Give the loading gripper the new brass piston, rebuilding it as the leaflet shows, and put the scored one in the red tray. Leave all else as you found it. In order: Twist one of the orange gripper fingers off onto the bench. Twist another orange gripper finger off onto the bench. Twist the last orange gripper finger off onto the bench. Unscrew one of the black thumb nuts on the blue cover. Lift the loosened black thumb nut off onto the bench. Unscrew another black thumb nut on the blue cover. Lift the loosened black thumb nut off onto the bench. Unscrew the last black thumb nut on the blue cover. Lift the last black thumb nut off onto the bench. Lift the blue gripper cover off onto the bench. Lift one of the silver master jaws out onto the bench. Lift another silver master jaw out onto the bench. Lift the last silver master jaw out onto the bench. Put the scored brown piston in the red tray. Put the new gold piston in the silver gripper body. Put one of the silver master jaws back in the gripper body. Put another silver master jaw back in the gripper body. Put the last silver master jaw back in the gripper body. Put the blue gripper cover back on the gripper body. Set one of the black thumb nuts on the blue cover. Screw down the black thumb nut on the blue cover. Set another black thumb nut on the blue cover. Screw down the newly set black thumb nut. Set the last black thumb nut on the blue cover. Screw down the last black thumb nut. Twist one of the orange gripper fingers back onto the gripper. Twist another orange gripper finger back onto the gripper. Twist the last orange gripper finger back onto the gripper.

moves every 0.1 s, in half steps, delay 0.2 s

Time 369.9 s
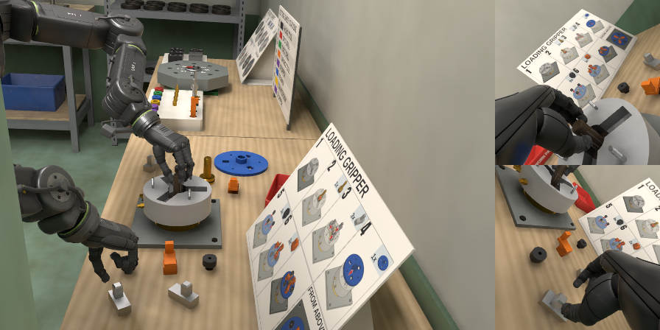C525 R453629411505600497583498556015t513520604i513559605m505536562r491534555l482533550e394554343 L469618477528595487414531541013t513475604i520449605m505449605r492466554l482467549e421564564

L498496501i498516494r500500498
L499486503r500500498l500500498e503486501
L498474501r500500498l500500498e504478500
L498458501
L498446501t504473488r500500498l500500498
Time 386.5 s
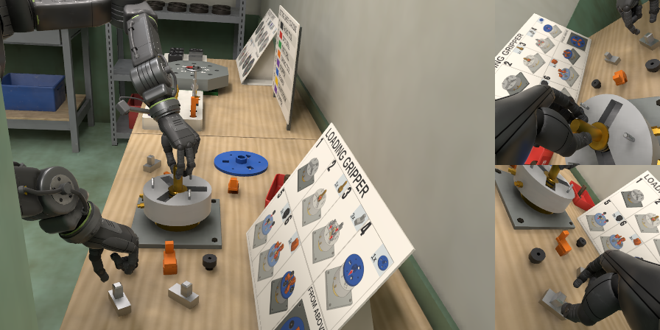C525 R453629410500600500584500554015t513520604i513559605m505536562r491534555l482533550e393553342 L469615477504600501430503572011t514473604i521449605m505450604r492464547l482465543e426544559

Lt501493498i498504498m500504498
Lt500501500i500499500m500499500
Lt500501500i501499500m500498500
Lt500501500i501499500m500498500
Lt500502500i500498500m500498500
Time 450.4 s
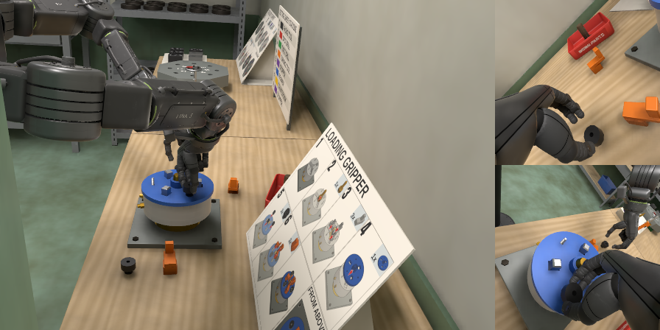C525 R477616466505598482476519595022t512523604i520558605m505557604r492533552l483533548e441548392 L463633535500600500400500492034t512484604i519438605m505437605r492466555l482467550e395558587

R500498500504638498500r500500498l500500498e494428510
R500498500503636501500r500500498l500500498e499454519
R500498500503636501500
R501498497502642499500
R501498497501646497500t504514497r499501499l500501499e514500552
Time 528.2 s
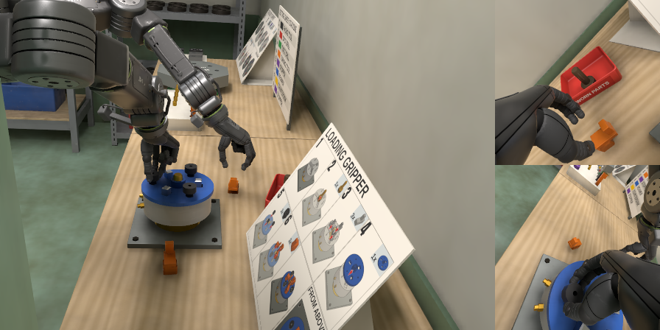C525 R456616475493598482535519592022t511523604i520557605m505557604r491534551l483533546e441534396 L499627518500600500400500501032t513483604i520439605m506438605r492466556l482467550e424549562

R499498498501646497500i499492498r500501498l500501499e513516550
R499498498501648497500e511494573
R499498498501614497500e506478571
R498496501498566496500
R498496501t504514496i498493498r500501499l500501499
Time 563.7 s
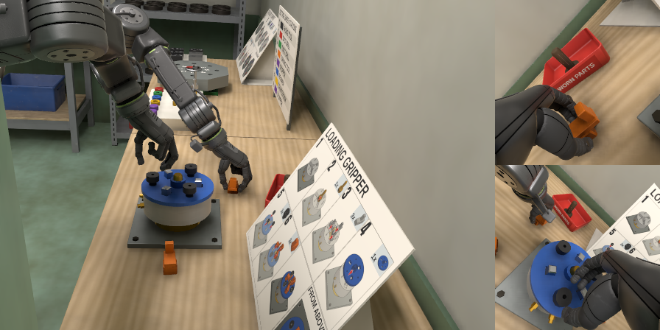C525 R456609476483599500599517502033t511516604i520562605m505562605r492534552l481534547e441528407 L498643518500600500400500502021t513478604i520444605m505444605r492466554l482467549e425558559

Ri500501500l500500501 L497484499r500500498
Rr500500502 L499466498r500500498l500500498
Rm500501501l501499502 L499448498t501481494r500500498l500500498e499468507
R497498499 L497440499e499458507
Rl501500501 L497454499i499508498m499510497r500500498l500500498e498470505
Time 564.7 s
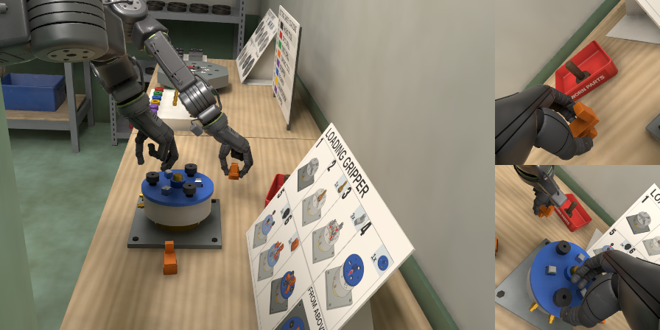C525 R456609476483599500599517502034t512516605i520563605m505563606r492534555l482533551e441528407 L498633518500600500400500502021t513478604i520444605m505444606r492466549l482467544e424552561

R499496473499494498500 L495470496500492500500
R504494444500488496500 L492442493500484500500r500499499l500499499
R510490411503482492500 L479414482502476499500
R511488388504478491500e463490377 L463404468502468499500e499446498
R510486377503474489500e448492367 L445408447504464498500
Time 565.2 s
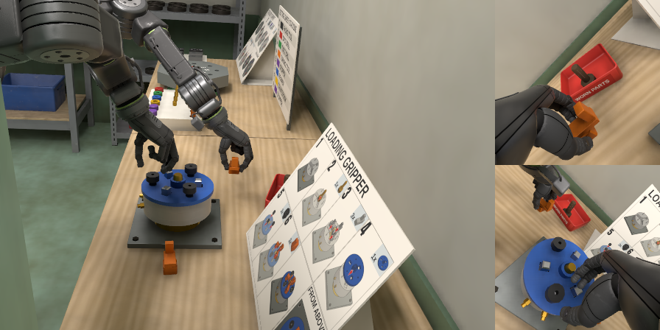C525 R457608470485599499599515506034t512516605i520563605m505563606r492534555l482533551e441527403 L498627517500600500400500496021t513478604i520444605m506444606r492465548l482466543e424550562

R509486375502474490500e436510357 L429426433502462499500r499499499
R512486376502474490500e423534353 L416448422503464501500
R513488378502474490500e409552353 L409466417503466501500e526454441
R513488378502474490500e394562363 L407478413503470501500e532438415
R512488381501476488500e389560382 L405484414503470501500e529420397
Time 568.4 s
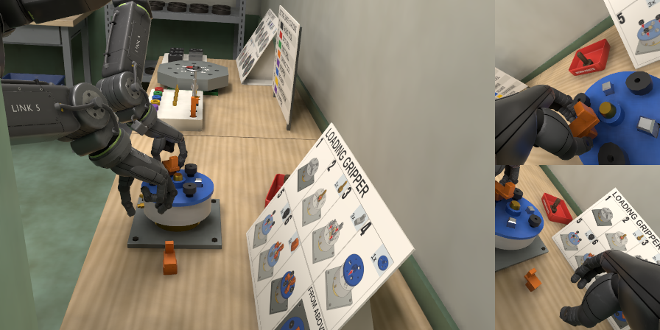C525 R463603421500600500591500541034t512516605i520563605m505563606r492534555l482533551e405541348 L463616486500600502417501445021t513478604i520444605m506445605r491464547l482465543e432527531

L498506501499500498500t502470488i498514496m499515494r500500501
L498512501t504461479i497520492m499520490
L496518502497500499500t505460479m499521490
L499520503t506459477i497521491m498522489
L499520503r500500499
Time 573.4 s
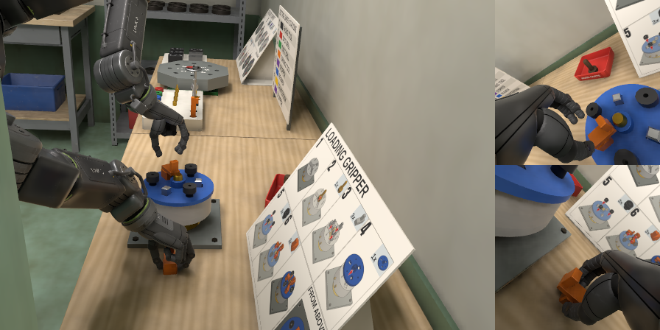C525 R471642436500600500598500519021t513523604i519557605m505556605r492534553l482533549e429559369 L463606486501600501417501445032t512483604i520439605m505438605r492466555l482468550e429520534

R498484501r500500498l500500498
R498466501r500500498l500500498
R498448501
R498442501r500500498l500500498
R498454501
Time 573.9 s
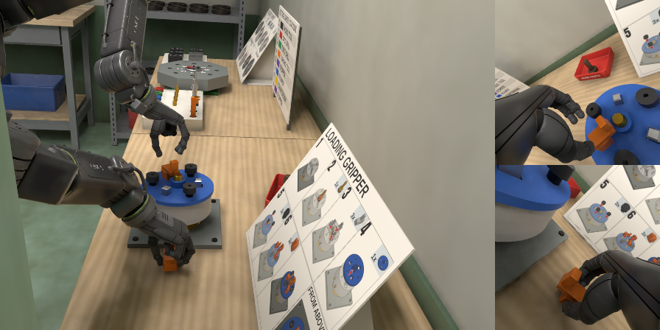C525 R471638436500600500598500519021t513523604i520557605m506556605r492534551l482533546e428557368 L463606486501600501417501445032t512483604i520439605m505438605r492466555l482468550e429520534

Rr500500498l500501498
hold
hold
Rr500501499l500501499
L498500505500504500500
L498508526500522500500
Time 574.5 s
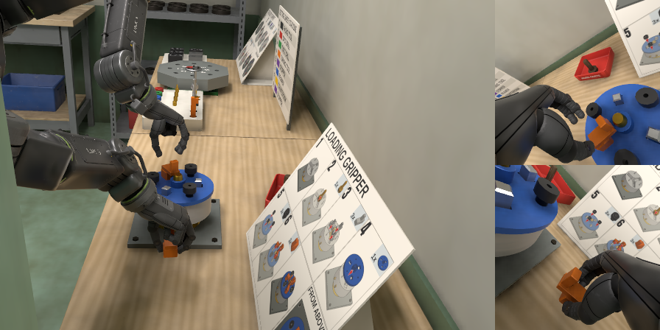C525 R471632436500600500598500519021t513523604i520557605m506556605r492534548l482534543e428554367 L463606486501600501417501445032t512483604i520439605m505438605r492466555l482468550e429520534

R497494504500502500500 L497518549500544500500
R497468508500512500500r499501499e507484510 L493528569498564501500
R494440519500524500500e513470516 L492530579498574501500e459530632
R489416544502538499500e529464539 L489532583498576501500e444558651
R483414570502546499500e550456573 L489532583498578501500e425580662
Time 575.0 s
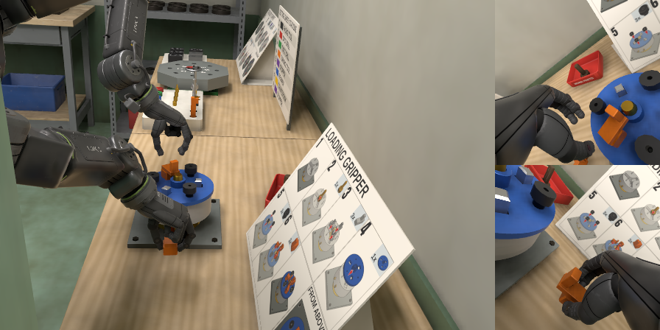C525 R471630436500600500599500515021t513523604i520557605m506556605r492535547l482535543e428553367 L463610494500600501405501469032t512483604i520439605m505438605r492466555l482468550e427520543

R479420597502550499500e565438615 L492532583499578498500e413582648
R475432612500550500500e567418650 L494534582499578498500e407576624
R472440619500548500500e554400675 L496540574499576498500e414566595
R474450613499546498500e530396683 L496546561498576501500e434554564
R480482583499538498500e514424651 L497550542498572501500e464538530
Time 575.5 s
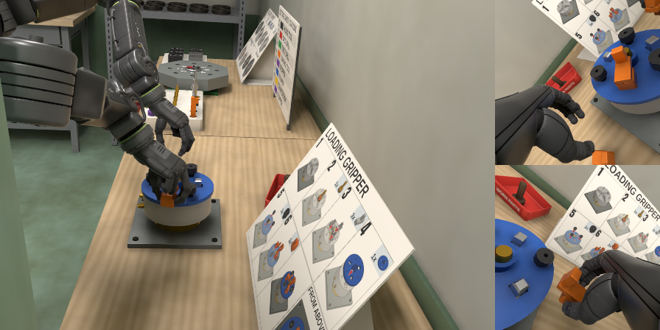C525 R467612456501600502598500478021t513523604i520557605m506556605r491535547l482535543e440538391 L462618513500600500405500532032t512483604i520439605m505438605r492466555l482468550e408537578

R487514545500528500500e504462606 L497550524499562498500e491522509
R494524514500516500500e502490555 L500536509499540498500e505510497
R498516501
hold
hold
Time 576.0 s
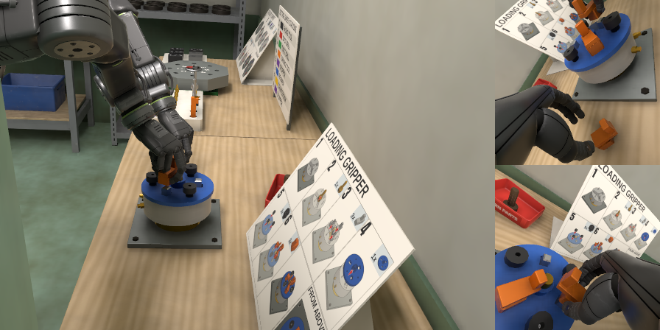C525 R465613468502600501591499459021t513523604i520557605m506556605r491535547l482535543e442528413 L461627519500600500425500566032t512483604i520439605m505438605r492466555l482468550e404542582

hold
hold
L499498498
R499498494
hold
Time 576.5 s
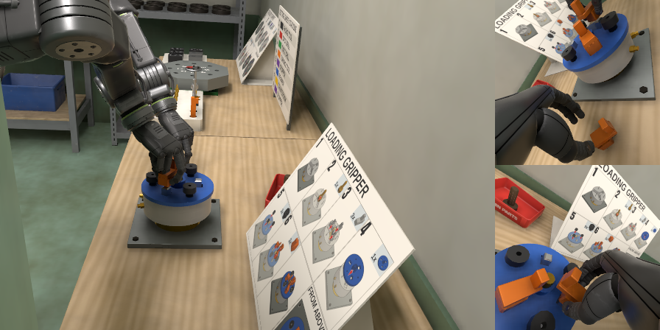C525 R465613468502600501591499459021t513523604i520557605m506556605r491535547l482535543e442528413 L461627519500600499425500566032t512483604i520439605m505438605r492466555l482468550e404542582

R499498494
hold
hold
hold
R498504496e499496503
R498510496501500502500e498496510
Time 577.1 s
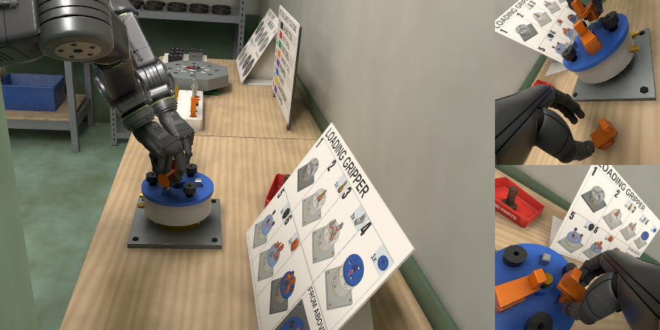C525 R465613467502600501591499459021t513523604i520557605m506556605r491535547l482535543e442528413 L461627519500600500425500566032t512483604i520439605m505438605r492466555l482468550e404542582

R496512497e498492513
R496510497e498492513
R496510497e499496512
R498510496
R499508498
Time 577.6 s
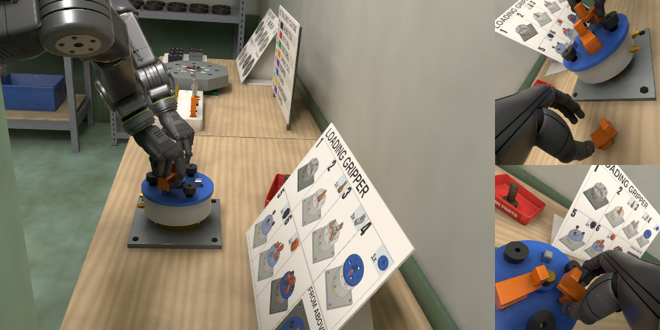C525 R465615467501600501591500459021t513523604i520557605m506556605r491535547l482535543e442527414 L461627519500600500425500566032t512483604i520439605m505438605r492466555l482468550e404542582

hold
hold
hold
R498504496502500499500t501523492i499490497m499489496r500501500
R498512496t503535484i498483494m499482492
R498518496501498497500t504539479i498481492m499480490
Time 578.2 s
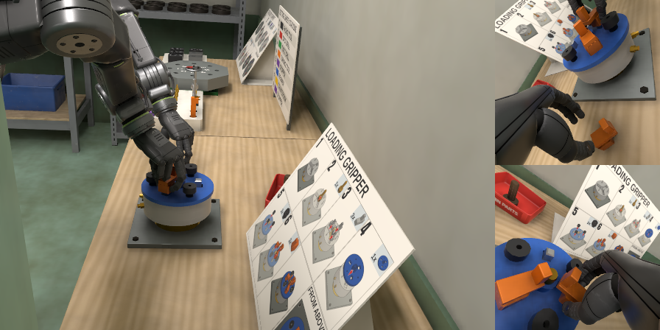C525 R465616467501600501591500459021t513523604i520556605m506556605r491535547l482535543e442527415 L461627519500600500425500566032t512483604i520439605m505438605r492466555l482468550e404542582

R499518498t505540478i498480492m498479490
R499518498
R499524498m494479490
R500526500i496482493
hold
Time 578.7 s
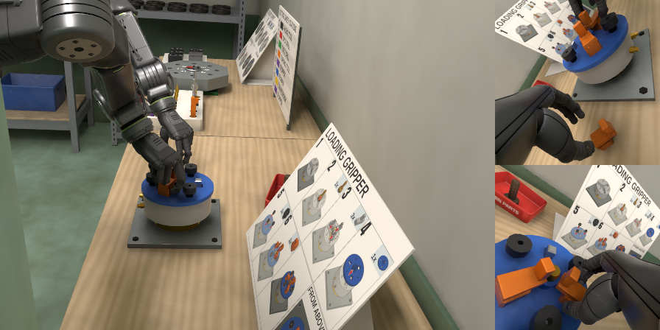C525 R465618467503600502591498460019t513523604i522555604m509555605r491536547l482535543e442529416 L461627518500600500425500566032t512483604i520439605m505438605r492466555l482468550e404542582

R499518498
R498510496t506538480m497481491
R498502496t505534484i498485495m497483493
R498494496t504531487i498487496m497485494
R499490498t503528489i498488497m497486495
R498488496t503526490i498489497m498487495
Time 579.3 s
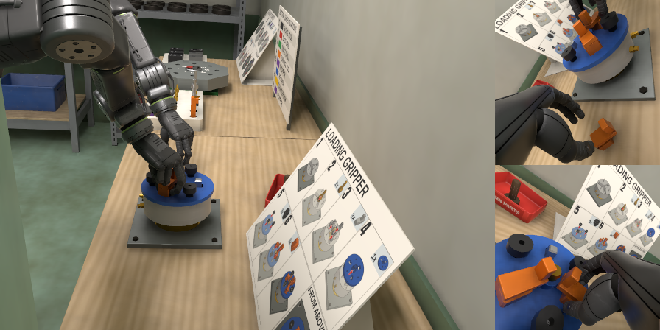C525 R465619467502600502592499460020t512523604i520555604m507555605r491536547l482535543e442529415 L461627519500600500425500566032t512483604i520439605m505438605r492466555l482468550e404542582

Rt503523492i498490497m499488496
Rt502521493i499492497m499490496
Rt502519494i499493498
Rt502518495m499491497
Rt501519494m499491496
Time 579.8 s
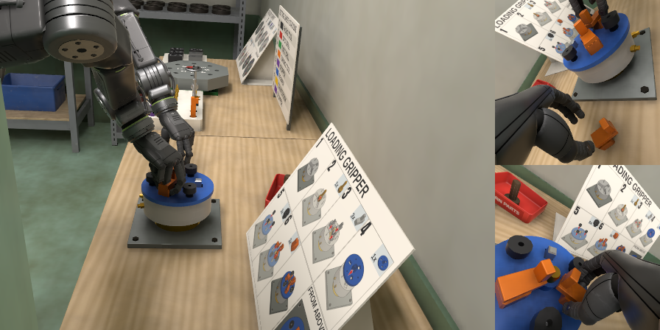C525 R465618467502600502592499460021t512522604i520556605m506556606r491536547l482535543e442529415 L462627519500600500425500566032t512483604i520439605m505438605r492466555l482468550e404542582

Rt501515496i499494498m500493497 L496504497
R499496498t500505499i500498500m500497499 L497524495502502499500e504526500
R499500498t500499500i500501500m500501500 L496548493502504499500e506554499
Rt500499500e500500504 L496566493e506570499
R496498497t500499500i500502500m500502500 L496568497t500498500i500503500m500503500
R499492498t500498500i500503500m500502500 L497556499t500495500i500505500m500505500
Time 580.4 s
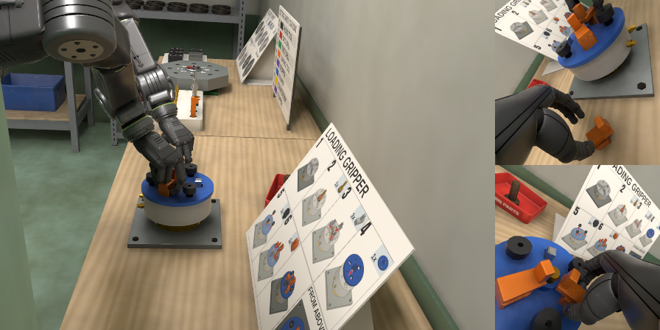C525 R465618467502600502592499460024t512520605i520556605m506557606r491536547l482535543e442529415 L461634518500600500426500568032t512483604i520439605m505438605r492466555l482468550e405549582

R498484496t500495500i500506500m500505500r500499501l500500501 L497542499m500505500
R498468496t501496500i500507500 L498522496t500496500i500505500m500505500
R498456496t501498499i500508500m500503499r500498505l500498504 Lt500501500i500501500m500501500
R497448499i500501500r500499503l500499503 Lt501493499i500503499m500503499r500500499
R497446499t500501500i500498500r500499506l501499505e487464489 Lt502485496i499506498m500505498r500500497l501499498
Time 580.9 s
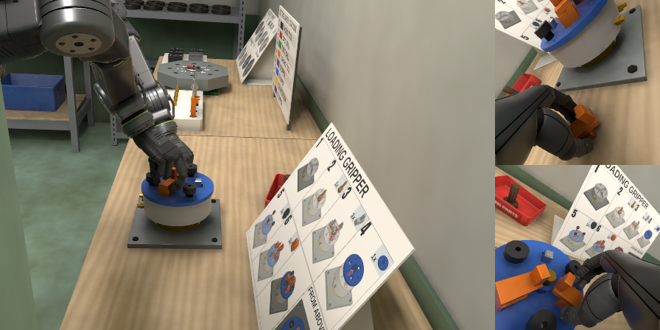C525 R465614467502600502592499460034t512516605i520563605m506562606r491535548l481535544e442527415 L461642518500600500426500568024t512480605i520444605m505443605r492466555l482468550e405555581

R496462497 L497500499t502480494i499508498m500508497
Rr500500504l501499502 Li499508498
R499494498l500500501 Lt502481494i499510497m499509496r500500498l500500498
Rr500500501l500500501 Lr500500498
Rl500500501 Lr500500498l500500498
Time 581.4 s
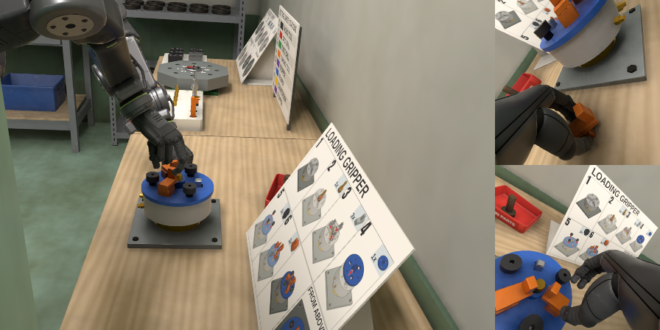C525 R465606467502600502592499460033t513517605i520562605m506562605r492534555l482533549e439521413 L461642518500600500426500568021t513477604i520444605m505444605r492466552l482467547e405556581

Lm500509497r500500498l500500498
hold
L498500496r500500498l500499498
hold
hold
L498498496r500499499l500499499
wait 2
L498484496
L498466496r500499499
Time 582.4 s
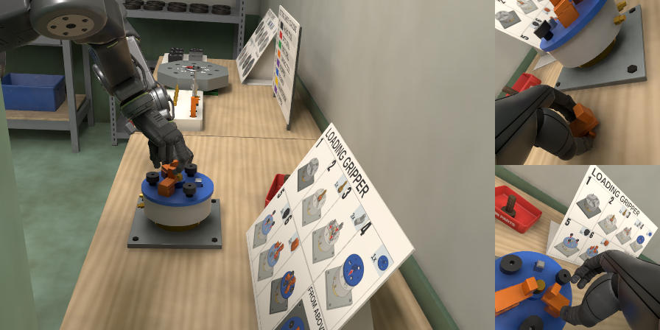C525 R465606467502600502592499460033t513517605i520562605m506562605r492534555l482533550e439521413 L461642518500600500426500568021t513478604i520444605m505444605r492465548l482465543e405556581

L498448496
L496440497
L496454497
hold
hold
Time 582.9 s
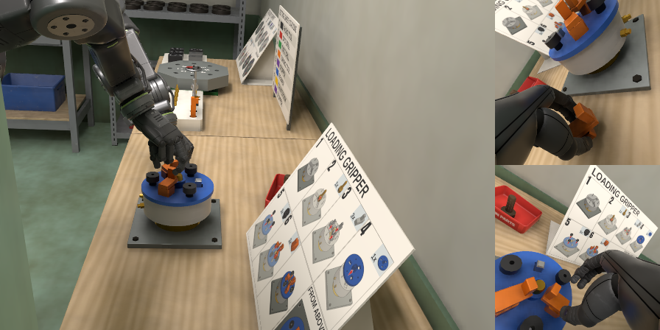C525 R465606467502600502592499460033t513517605i520562605m506562605r492534555l482533550e439521413 L461634518500600500426500568021t513478604i520444605m505444605r492464547l482465543e404551583

hold
hold
R498496470500486500500e492486468 L500472496500508500500e495494503
R497494438500470500500e483474432 L502442490500518500500e493478504
R496492403498452501500 L508412476500532500500
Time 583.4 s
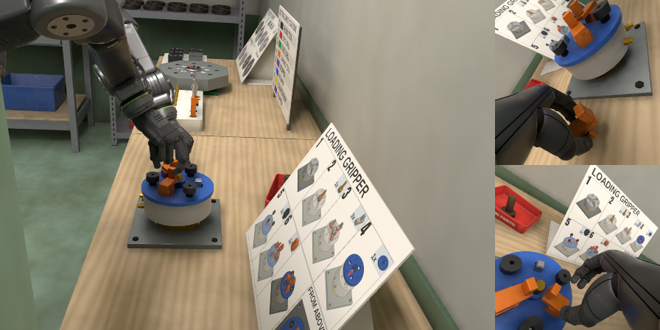C525 R465606467502600502592499460033t513517605i520562605m506562605r492534555l482533550e439521413 L461632518500600500426500568021t513478604i520444605m505444605r492464547l482465543e404550583

R492492382498440501500e459500336 L513398457500540500500
R491492371499434503500e441536298 L524404433500544500500
R492492369499434503500e417564286 L535418416500546500500
R495492369498434501500e390580296 L540438400498544501500
R495492374498436501500e372584325 L543454394498542501500
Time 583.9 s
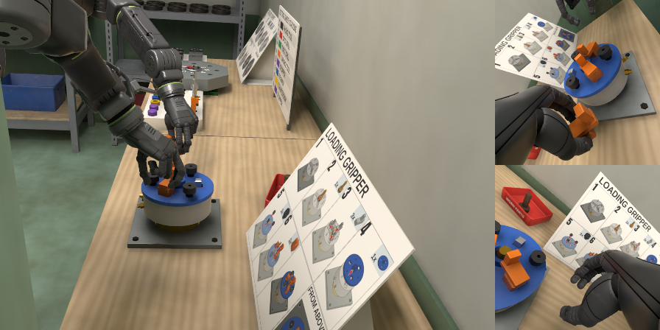C525 R464605443500600502600500503033t513517605i520562605m506562605r492534555l482533550e429522377 L465613508500600500448500586021t513478604i520444605m505444605r492464547l482465543e408542579

R493494393497446499500e381576368 L546466390498538501500
R495494417499458498500e402560412 L546474390497538499500
R497496452499474498500e445534456 L544492395497540499500
R498498479e475516482 L538512410499540498500
L526534441499532498500
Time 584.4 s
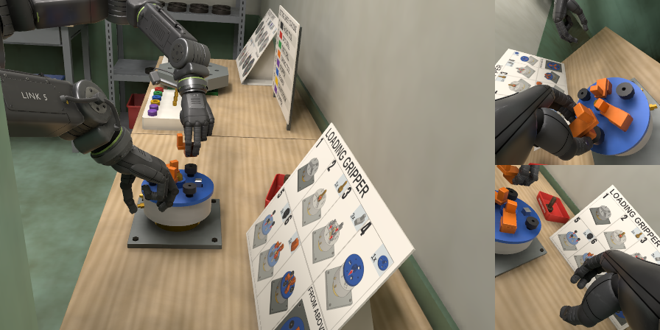C525 R463603421500600501592499540033t513517605i520562605m506562605r492534555l482533550e406537349 L476606485499600500477500597021t513478604i520444605m505444605r492464547l482465543e424544561

L512546471499522498500
L501536493
hold
hold
hold
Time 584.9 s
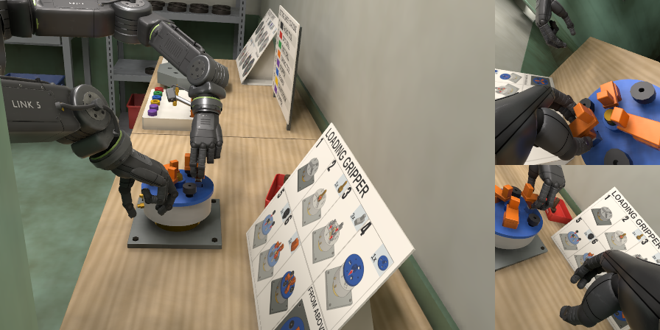C525 R463603420500600501591500541033t513517605i520562605m506562605r492534555l482533550e405537348 L479613477499600499493501600021t513478604i520444605m505444605r492464547l482465543e430552552

hold
L499498503
hold
R497498504 L498498505
R496498505 L498498505
L498498505
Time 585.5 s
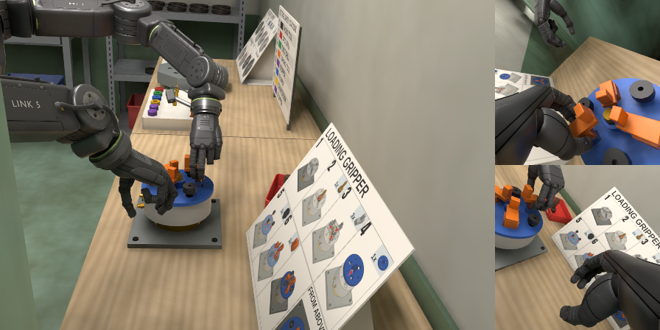C525 R463604420500600501591500541033t513517605i520562605m506562605r492534555l482533550e405537348 L479613477499600499493500600021t513478604i520444605m505444605r492464547l482465543e430552552

R497498504
hold
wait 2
L496502502
L496506500
L496510500
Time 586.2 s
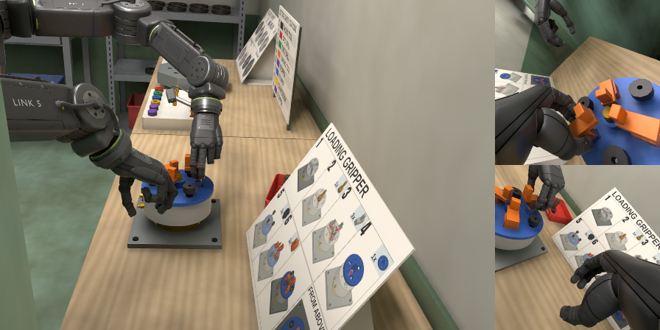C525 R463603421500600501591500541033t513517605i520562605m506562605r492534555l482533550e405537349 L479613477499600500493500600021t513478604i520444605m505444605r492464547l482465543e429552552

L496510500
L498510501
L498510501
hold
L496502502
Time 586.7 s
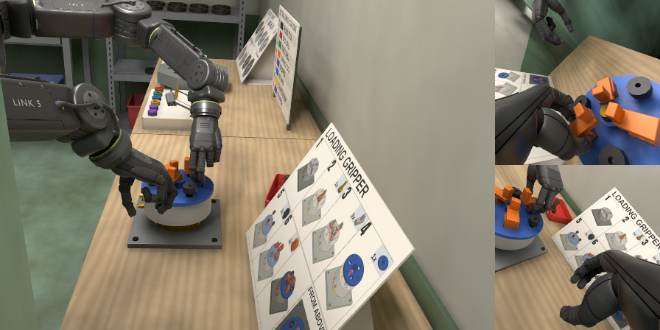C525 R463603421500600501591500541033t513517605i520562605m506562605r492534555l482533550e405537349 L479615477499600500493500600021t513478604i520444605m505444605r492464547l482465543e429553552

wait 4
L497498499
hold
hold
hold
L496506502t503471488i498515495m499513495
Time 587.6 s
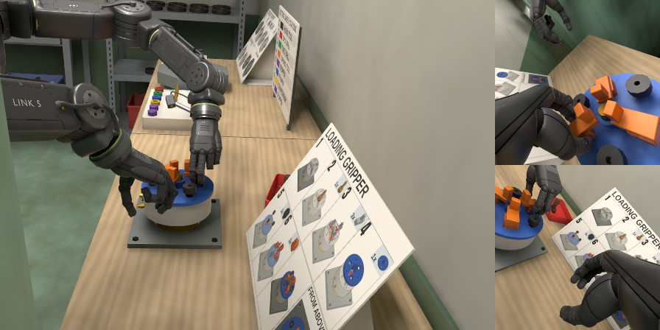C525 R463603421500600501591500541033t513517605i520562605m506562605r492534555l482533550e405537349 L479616477500600500493500600021t513478604i520444605m505444605r492464547l482465543e429554552

L496512502501500502500t505461479i497520492m499519491
L496518502i497521492
L496518502t506460478i497522491m499520490
L496518500
L496522500
L498524501500500500500
